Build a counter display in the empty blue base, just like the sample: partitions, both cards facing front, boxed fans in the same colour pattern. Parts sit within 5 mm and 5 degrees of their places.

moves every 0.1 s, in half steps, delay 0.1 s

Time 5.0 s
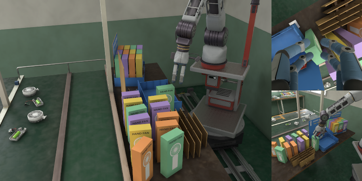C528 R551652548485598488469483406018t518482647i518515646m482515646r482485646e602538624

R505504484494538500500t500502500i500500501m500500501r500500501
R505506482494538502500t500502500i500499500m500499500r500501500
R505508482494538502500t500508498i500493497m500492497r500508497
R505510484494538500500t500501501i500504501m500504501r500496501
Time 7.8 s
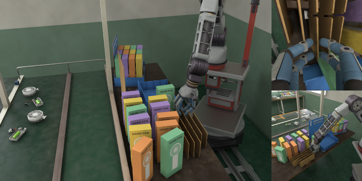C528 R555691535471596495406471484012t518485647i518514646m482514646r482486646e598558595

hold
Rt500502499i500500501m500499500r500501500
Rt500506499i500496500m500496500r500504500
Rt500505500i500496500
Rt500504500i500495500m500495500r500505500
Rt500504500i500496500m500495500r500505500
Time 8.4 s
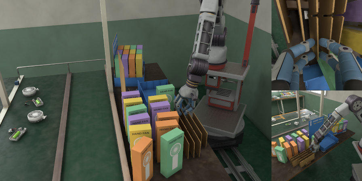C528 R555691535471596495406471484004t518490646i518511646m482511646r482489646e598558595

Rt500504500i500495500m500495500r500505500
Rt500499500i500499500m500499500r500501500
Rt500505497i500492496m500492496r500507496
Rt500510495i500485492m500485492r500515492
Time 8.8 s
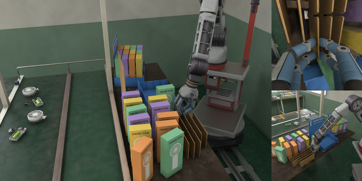C528 R555691535471596495406471484002t518491647i518509647m482509647r482491647e598558595

Rt500514493i500481490m500481490r500519490
hold
Rt500512494
R500496500
R500470500
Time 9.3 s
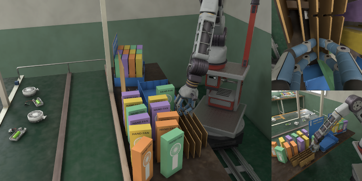C528 R556691535472596495406471484000t518493646i518507646m482507646r482493646e598558595

R500438502500500502500
R500408506
R501398512500500500500
R500394526500500498500
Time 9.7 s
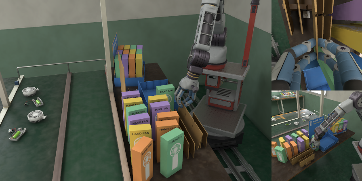C528 R556674536471596495406471484000t518493646i518507646m482507646r482493646e601550604

R501400542500500496500
R501406558500500496500
R501416570502500496500
R498424580502500494500
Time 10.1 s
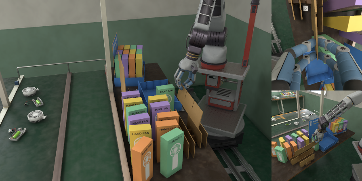C528 R556654547474596495405473484000t518493646i518507646m482507646r482493646e606538621

R493432587500500494500
R481444594500500494500
R471454595501500492500
R459466595501500492500
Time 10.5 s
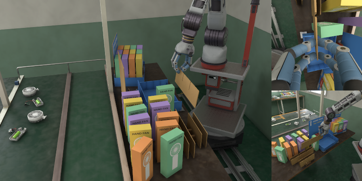C528 R552641566478597494404478484000t518493646i518507646m482507646r482493646e610531639

R453476596501500492500
R445486595501500492500
R441492593502500494500
R439494593500502494500
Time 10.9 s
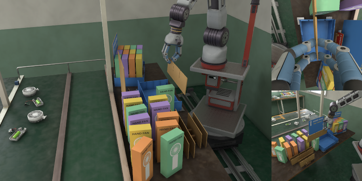C528 R541638586484599494403483484000t518493646i518507646m482507646r482493646e611529648

R437494593500502494500
R437494593501500492500
R437494591501500492500
R439496591502500494500
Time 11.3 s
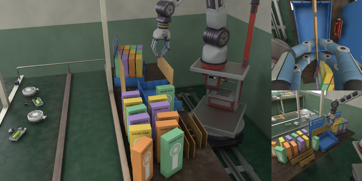C528 R528636605490599494402489484000t518493646i518507646m482507646r482493646e607529653

R439502591502500494500
R442524585502500494500
R450550574500500494500
R466578551
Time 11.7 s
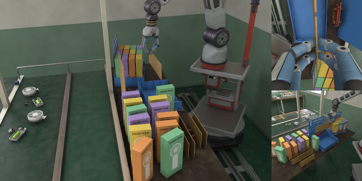C528 R516641623494600493402493484000t518493646i518507646m482507646r482493646e598531655

R482598529
R493608511502500500500
R498608502
R500594498t500513494i500484492
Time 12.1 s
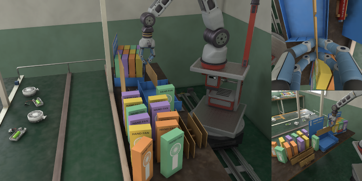C528 R513663627496600494401495484000t518493646i518507646m482507646r482493646e584537652

R502572500
R500538500
R500512500
hold
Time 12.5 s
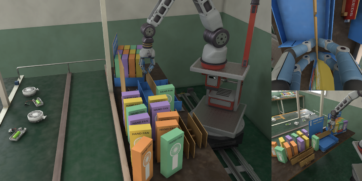C528 R513673627495600494401494484000t518493646i518507646m482507646r482493646e578540650

R500500500
R500502500
R500508500500500502500
R500516502
R500518502500500502500
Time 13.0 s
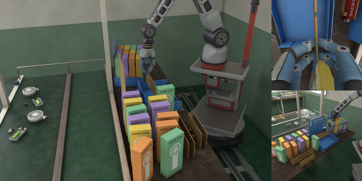C528 R513674627494600494402493484000t518493646i518507646m482507646r482493646e578540650

R498516504500502502500
R500512504
R500510502502500502500
R500508500
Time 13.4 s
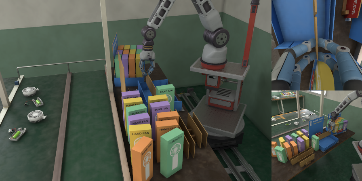C528 R513677628493600495402492484000t518493646i518507646m482507646r482493646e576541649

R500508498504500502500
R500514496
R502518494504500500500
R500512496
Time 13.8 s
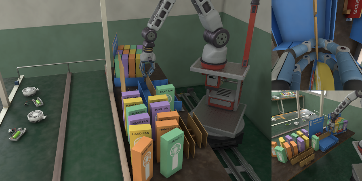C528 R513680627493600497402492484000t518493646i518507646m482507646r482493646e574543648

R500504498
hold
hold
R500520500t500507497i500491496m500491496r500509496
R500542500t500501500i500499500m500499500r500501500
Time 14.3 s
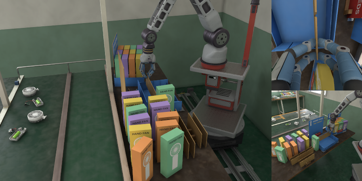C528 R513681627493600498402492484000t518493646i518507646m482507646r482493646e573543647

R500552498t500499500i500501500m500501500r500499500
R500546500
R500530500t500499499i500500499m500501499r500500499
Ri500501499r500499499
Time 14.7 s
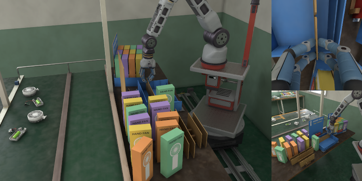C528 R513691627493600498402493484001t518491646i518509646m482509646r482491646e567548645

Rt500496500i500504500m500504500r500496500
R500494500i500505500r500495500
R500468498i500503500r500497500
R502436494t500498500i500502500r500498500
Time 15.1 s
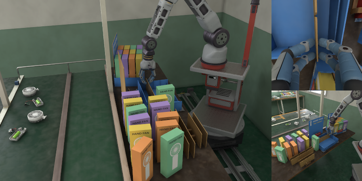C528 R513690627493600498402492484009t518488646i518512646m482512646r482488646e568547645

R506410479500500502500i500501501m500502501r500499501
R513404461i500501501r500499501
R521416436500500504500
R527436416500500504500
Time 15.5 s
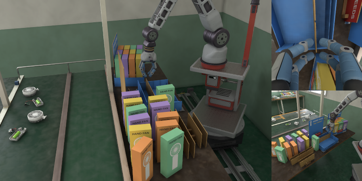C528 R515672621491600498402491484012t518486646i518514646m482514647r482486647e582538646

R532454401498500504500
R534464395498500504500
R536470393498500504500
R534472393498500506500
